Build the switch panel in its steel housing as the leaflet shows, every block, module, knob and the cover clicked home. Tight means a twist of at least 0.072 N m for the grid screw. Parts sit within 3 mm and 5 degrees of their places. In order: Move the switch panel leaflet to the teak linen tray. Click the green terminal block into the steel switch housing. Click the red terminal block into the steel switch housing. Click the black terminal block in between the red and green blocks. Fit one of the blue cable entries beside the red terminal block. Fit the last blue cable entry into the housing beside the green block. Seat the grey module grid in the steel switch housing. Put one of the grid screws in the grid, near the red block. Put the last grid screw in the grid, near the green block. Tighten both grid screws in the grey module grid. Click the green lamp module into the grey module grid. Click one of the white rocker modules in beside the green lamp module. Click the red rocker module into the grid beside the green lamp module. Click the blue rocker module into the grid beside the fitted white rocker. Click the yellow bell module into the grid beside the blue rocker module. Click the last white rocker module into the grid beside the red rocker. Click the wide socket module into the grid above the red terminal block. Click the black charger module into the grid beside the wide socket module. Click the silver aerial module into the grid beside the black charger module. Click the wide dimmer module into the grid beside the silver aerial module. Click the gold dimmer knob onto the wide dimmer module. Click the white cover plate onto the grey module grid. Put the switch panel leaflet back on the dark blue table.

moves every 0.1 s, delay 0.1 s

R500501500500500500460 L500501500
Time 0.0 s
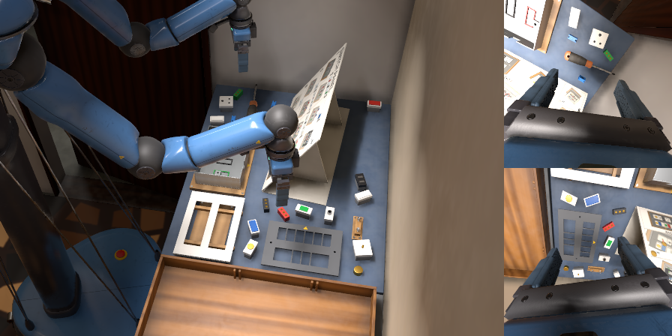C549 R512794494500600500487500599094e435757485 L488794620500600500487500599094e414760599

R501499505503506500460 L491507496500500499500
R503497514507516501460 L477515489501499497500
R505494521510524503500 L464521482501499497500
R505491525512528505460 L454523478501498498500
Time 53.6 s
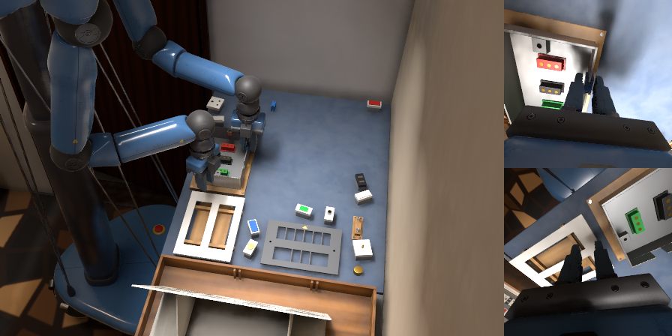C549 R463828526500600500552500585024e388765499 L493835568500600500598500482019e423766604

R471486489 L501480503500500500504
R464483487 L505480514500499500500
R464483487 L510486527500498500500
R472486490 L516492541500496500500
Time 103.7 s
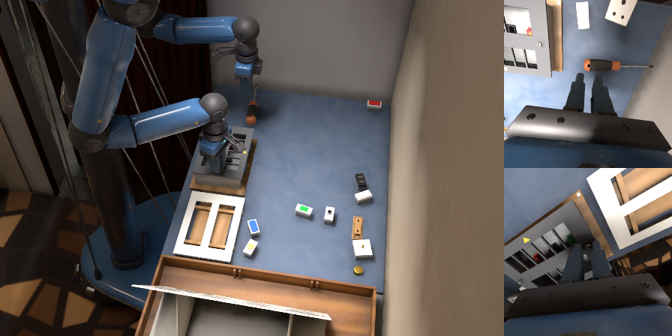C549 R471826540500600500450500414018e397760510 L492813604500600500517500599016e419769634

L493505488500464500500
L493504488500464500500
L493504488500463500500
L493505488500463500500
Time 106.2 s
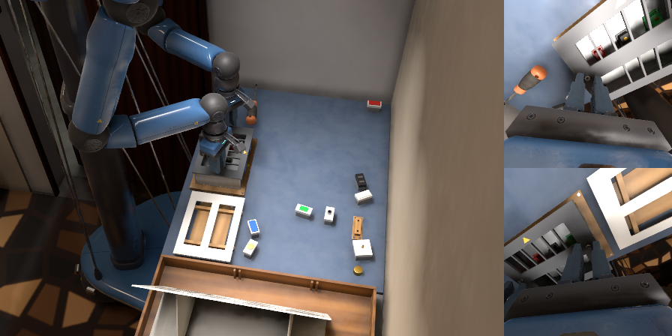C549 R471827540500600500450500414018e397760510 L479827582500600500419500441016e420769637

R500507500 L501507500
R500505500501501500500 L501505500
R500504500
R500502500500500500500 L500502500
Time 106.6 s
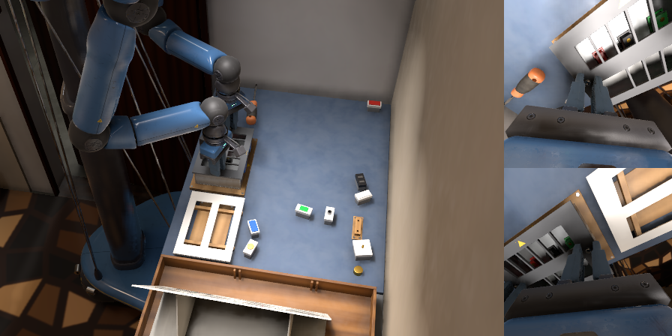C549 R471830540500600500449500414018e397760510 L479830582500600500419500441016e420769636

R500501500
hold
hold
R500501500500500500482 L500501500500501500484
hold
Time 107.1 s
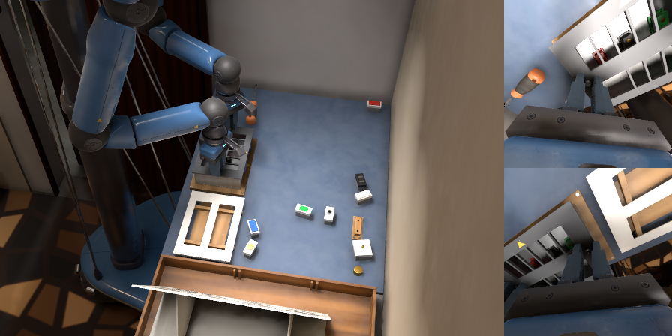C549 R471830540500600500449501414018e397760510 L479830582500600500419500441016e420769636

L500501500500500500500
hold
hold
hold
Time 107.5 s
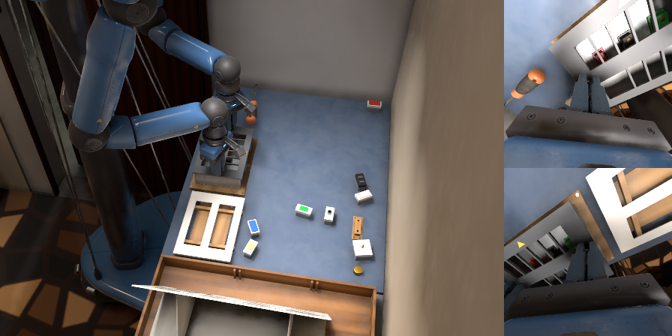C549 R471830539500600500449501414008e397760510 L479830582500600500419500442008e420769636

R500501500500512500500 L500501500500512500500
R500501500500535500500 L500501500500534500500
R500501500500550500500 L500501500500550500500
R500501500500553500500 L500501500500554500500
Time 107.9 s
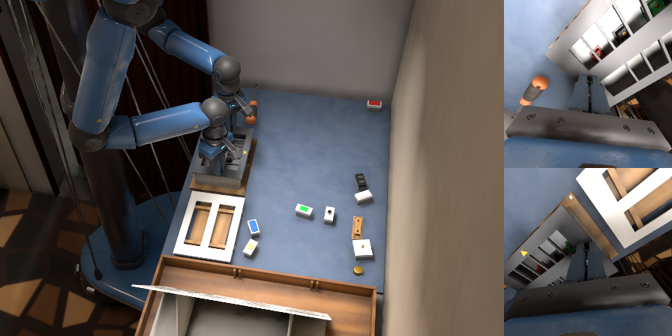C549 R471830539500600500430500429008e397760510 L479830582500600500407500463008e420769636

R500501500500554500500 L500501500500554500500
R500501500500555500500 L500501500500554500500
R500501500500555500500 L500501500500555500500
R500501500500554500500 L500501500500555500500
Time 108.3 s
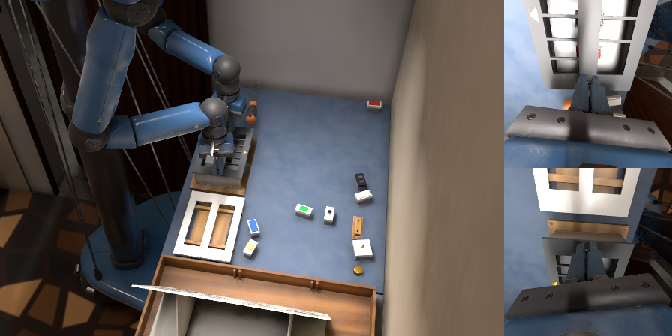C549 R471830539500600500400500493008e398760510 L479830582501600500406501534008e420769636

R500501500500554500500 L500501500500554500500
R500501500500554500500 L500501500500554500500
R500501500500555500500 L500501500500555500500
R500501500500555500500 L500501499500555500500
